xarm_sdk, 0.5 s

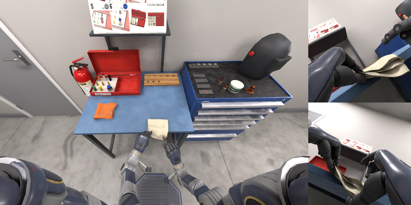R 351 -65 846, 88 46 -11, 9 6 99, 59, tips 15 -4 124, 15 97 125, 6 43 75, -10 40 67, -21 39 60. L 404 23 861, 78 -38 -50, -45 22 -87, 0, tips 15 -39 126, 17 -54 126, 6 -45 63, -10 -43 56, -22 -42 51. Base. Head 0 52. Camera 107 -1 1572, 62 0 -79, 0 -100 0
right.set_servo_cartesian([350.9, -64.6, 846.0, 96.3, 0.3, 117.6])
right.set_gripper_position(518)
right.move_thumb(15.0, -3.6, 124.0)
right.move_index(15.2, 96.5, 125.1)
right.move_middle(6.3, 43.5, 74.5)
right.move_ring(-9.9, 39.9, 66.5)
right.move_little(-21.1, 39.2, 59.7)
left.set_servo_cartesian([403.7, 23.0, 861.3, -119.9, 0.1, -116.0])
left.set_gripper_position(0)
left.move_thumb(14.9, -39.5, 126.4)
left.move_index(16.6, -54.1, 126.2)
left.move_middle(6.3, -44.7, 62.7)
left.move_ring(-10.1, -43.3, 55.9)
left.move_little(-22.0, -41.9, 50.8)
base.move(0.0, 0.0, 0.0)
head.move(0.0, 51.9)

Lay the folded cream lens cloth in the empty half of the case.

right.set_servo_cartesian([356.6, -62.9, 846.1, 96.4, 0.3, 117.6])
right.set_gripper_position(519)
right.move_thumb(15.1, -3.1, 123.9)
right.move_index(15.3, 96.7, 125.1)
right.move_middle(6.2, 43.9, 74.6)
right.move_ring(-10.8, 40.0, 66.1)
right.move_little(-20.8, 39.2, 59.6)
left.move_thumb(16.6, -58.8, 120.3)
left.move_index(19.0, -40.3, 121.6)
left.move_middle(6.3, -44.7, 63.1)
left.move_ring(-9.8, -43.7, 55.4)
left.move_little(-21.6, -41.8, 51.0)
base.move(0.1, 0.0, 0.0)
